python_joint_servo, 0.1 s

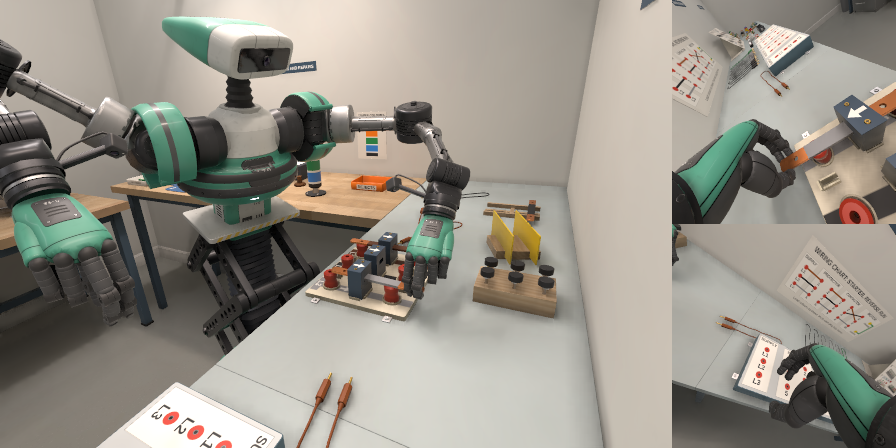R joints 24 131 -25 117 -50 31 173, 457 -411 993, 0 1 -100, 99 16 0, 40, tips 15 19 124, 24 74 125, 6 74 126, -10 41 66, -22 39 60. L joints 102 37 -104 84 115 -46 -33, 566 53 853, -5 -1 -100, -35 94 1, 16, tips 14 -32 124, 24 -62 125, 6 -62 125, -10 -43 56, -22 -41 51. Torso joints 200. Base. Camera 921 -438 1216, -71 60 -36, 66 75 -6
right.servo_j([0.411, 2.283, -0.440, 2.035, -0.881, 0.536, 3.015])
right.gripper.move(0.040)
right.move_thumb(0.015, 0.019, 0.124)
right.move_index(0.024, 0.074, 0.125)
right.move_middle(0.006, 0.074, 0.126)
right.move_ring(-0.010, 0.041, 0.066)
right.move_little(-0.022, 0.039, 0.060)
left.servo_j([1.782, 0.638, -1.806, 1.464, 2.000, -0.811, -0.567])
left.gripper.move(0.016)
left.move_thumb(0.014, -0.032, 0.124)
left.move_index(0.024, -0.062, 0.125)
left.move_middle(0.006, -0.062, 0.125)
left.move_ring(-0.010, -0.043, 0.056)
left.move_little(-0.022, -0.041, 0.051)
torso.move(0.200)
base.move(0.000, 0.000, 0.000)

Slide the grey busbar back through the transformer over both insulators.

right.servo_j([0.417, 2.285, -0.441, 2.036, -0.879, 0.539, 3.014])
right.move_thumb(0.015, 0.020, 0.124)
right.move_little(-0.021, 0.039, 0.060)
left.servo_j([1.848, 0.671, -1.874, 1.587, 1.949, -0.741, -0.478])
left.gripper.move(0.001)
left.move_thumb(0.016, -0.041, 0.122)
left.move_index(0.023, -0.058, 0.123)
left.move_middle(0.005, -0.056, 0.123)
left.move_little(-0.021, -0.041, 0.051)
torso.move(0.199)
